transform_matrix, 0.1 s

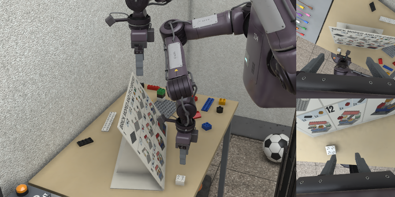R 332 -5 81, -1 -1 -100, -24 -97 1, 49. L 483 -11 445, 0 0 -100, 0 -100 0, 110. Base. Camera 442 1041 902, 2 -87 -48, -100 -1 -1
right matrix: 0.970 -0.242 -0.006 0.332 -0.242 -0.970 -0.006 -0.005 -0.004 0.007 -1.000 0.081; gripper: 0.049
left matrix: 1.000 -0.001 -0.002 0.483 -0.001 -1.000 0.003 -0.011 -0.002 -0.003 -1.000 0.445; gripper: 0.110
base: 0.000 0.000 0.000

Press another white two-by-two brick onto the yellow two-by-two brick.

right matrix: 0.976 -0.219 0.003 0.342 -0.219 -0.976 0.002 0.033 0.003 -0.003 -1.000 0.066
left matrix: 1.000 -0.001 -0.003 0.483 -0.001 -1.000 0.002 -0.010 -0.003 -0.002 -1.000 0.445
